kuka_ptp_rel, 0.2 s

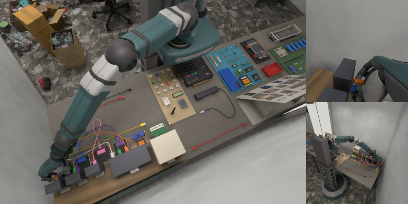R joints 66 73 53 7 45, 419 -723 939, 51 -10 -85, -18 -98 1, 0, tips 12 39 103, 19 57 108, 7 46 62. Torso joints 740. Base. Camera 520 -355 1690, -33 18 -93, 40 92 3

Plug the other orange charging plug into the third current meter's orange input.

PTP_REL {A1 0.18, A2 0.35, A3 -1.10, A4 1.45, A5 -0.77}
